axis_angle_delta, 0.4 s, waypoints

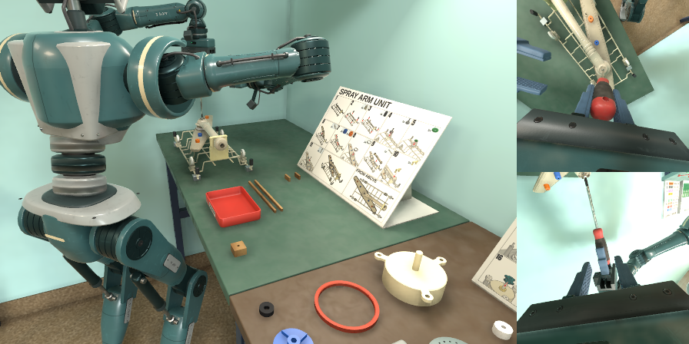R 439 -151 289, 20 98 -5, -98 20 -1, 42. L 462 -52 288, 0 2 -100, 6 100 2, 31. Base. Camera -594 -688 466, 85 33 -42, 36 -93 0

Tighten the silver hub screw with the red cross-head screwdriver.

right position: 0.0 0.0 0.0; rotation: 0.32 -0.74 0.59 0.1
left position: 0.0 0.0 0.1; rotation: 0.00 -0.02 1.00 45.9; gripper: 0.0
